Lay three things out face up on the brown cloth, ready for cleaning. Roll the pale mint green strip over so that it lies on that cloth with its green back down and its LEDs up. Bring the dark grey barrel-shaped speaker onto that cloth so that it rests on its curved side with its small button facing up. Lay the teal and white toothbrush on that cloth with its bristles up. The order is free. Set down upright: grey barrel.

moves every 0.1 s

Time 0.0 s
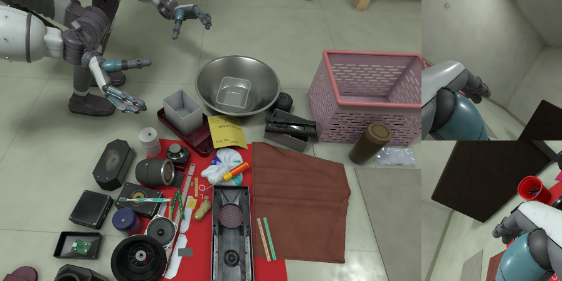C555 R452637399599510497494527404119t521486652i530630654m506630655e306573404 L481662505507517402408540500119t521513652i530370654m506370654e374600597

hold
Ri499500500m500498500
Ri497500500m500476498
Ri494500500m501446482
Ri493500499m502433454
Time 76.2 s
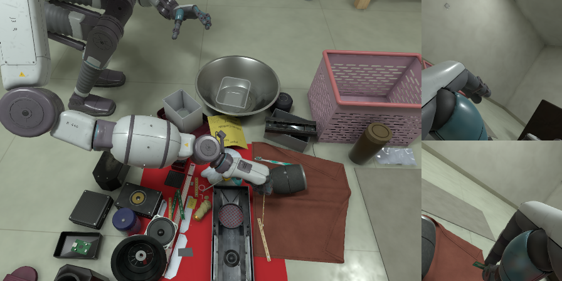C555 R547704344542589481582454467000t522549653i525567655m508555579e396625361 L481662505507517402408540500119t521513652i530370654m506370654e368628619

R522510495497500486500e509549562
R517513497498500490500e512545565
R512514498498500493500e516540566
R510514498498500494500
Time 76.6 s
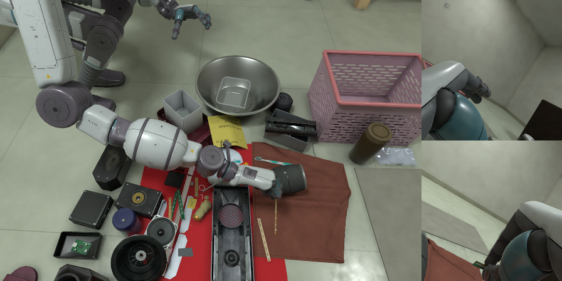C555 R556708342555581479575441469000t522549653i525567655m508555579e402642385 L481662505507517402408540500119t521513652i530370654m506370654e368628619

R509515498499501495500
R509520499499501495500
R509527501499500496500
R507533504500500498500
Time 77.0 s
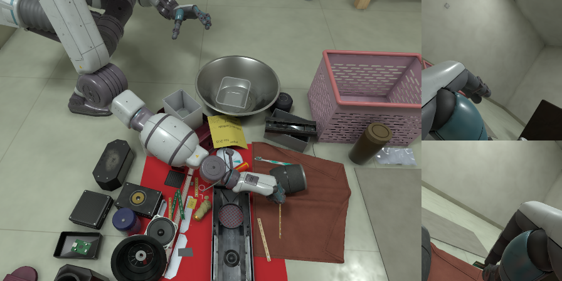C555 R560716341561576478570436470000t522549653i525567655m508555579e420652415 L481662505507517402408540500119t521513652i530370654m506370654e368628619

R506531501
R505529501 L500500500
R505529501
R504527500
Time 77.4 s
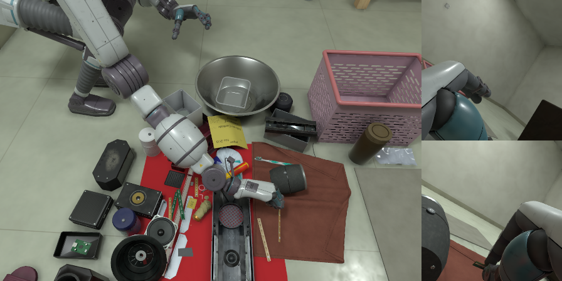C555 R562729341562575478569434470000t522549653i525567655m508555579e436649420 L481662505507517402408540500119t521513652i530370654m506370654e368628619

R503525500 L500500500
R502518499
R501508499500500500500
hold
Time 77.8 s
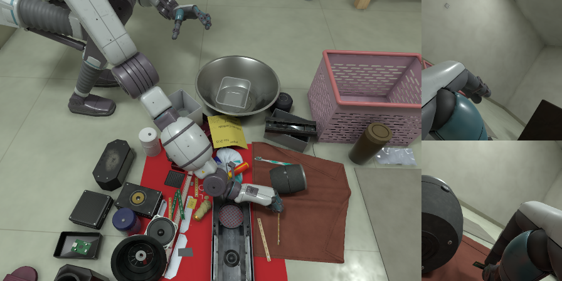C555 R563736341562575477569434470000t522549653i525567655m508555579e444644415 L481662505507517402408540500119t521513652i530370654m506370654e368628619

hold
hold
R500500500
Re495501496
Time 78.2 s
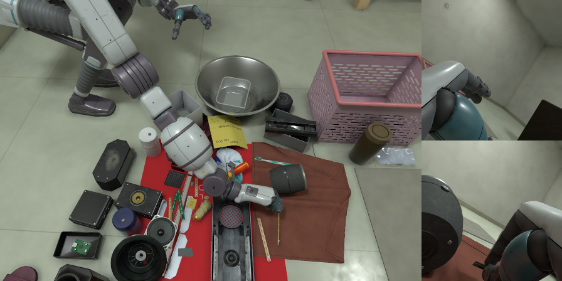C555 R563736341562575478569434470000t522549653i525567655m508555579e444644415 L481662505507517402408540500119t521513652i530370654m506370654e368628619

Re491501492
Re490501490
Re491501490
Re492500490
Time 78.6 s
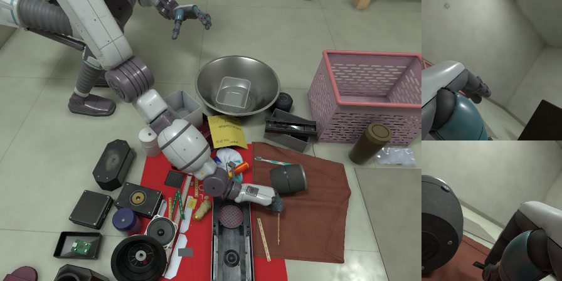C555 R563737341562575478569434470000t522549653i525567655m508555579e440645412 L481662505507517402408540500119t521513652i530370654m506370654e368628619

Re492500490
Re493499489
Re494499490
Re494498489
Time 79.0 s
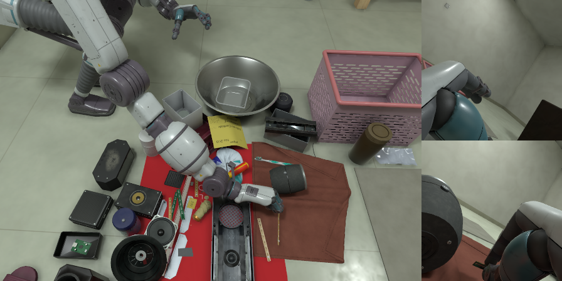C555 R563737341562575478569434470000t522549653i525567655m508555579e437645407 L481662505507517402408540500119t521513652i530370654m506370654e368628619

R500500500e494498489
Re495498489
Re496498490
Re496497490
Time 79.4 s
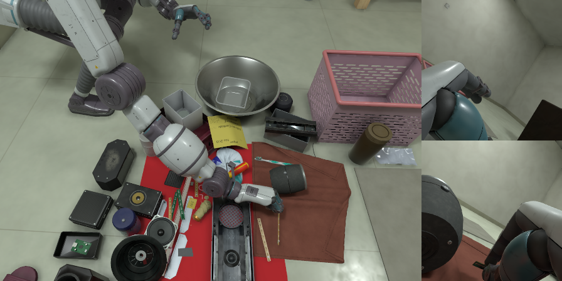C555 R563737341562575478569434470000t522549653i525567655m508555579e435644403 L481662505507517402408540500119t521513652i530370654m506370654e368629619

Re496497489
Re497497489
hold
R500502500501500500500e502496493
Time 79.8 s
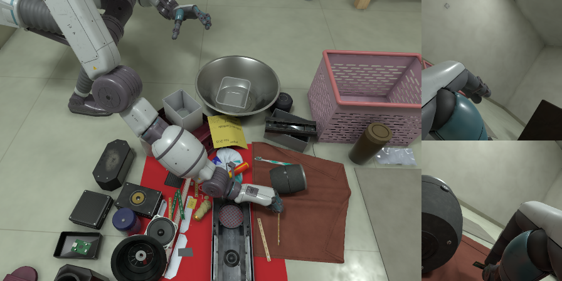C555 R563737341562575478569434470000t522549653i525567655m508555579e433643399 L481662505507517402408540500119t521513652i530370654m506370654e368629619

R500504499503500500500e505495494
R500505498503500500500e507495496
R500505500503500500500e508496497
R500505500503500499500e509495498
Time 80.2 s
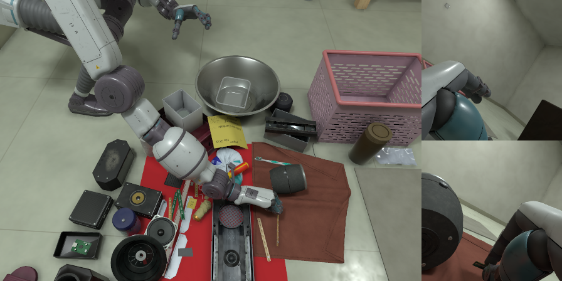C555 R563739341562576481569435467000t522549653i525567655m508555579e436641397 L481662505507517402408540500119t521513652i530370654m506370654e368628619

R500505500503500499500e510495498
R500505500e509496500
R500504499e510496500
R500505500e511495501
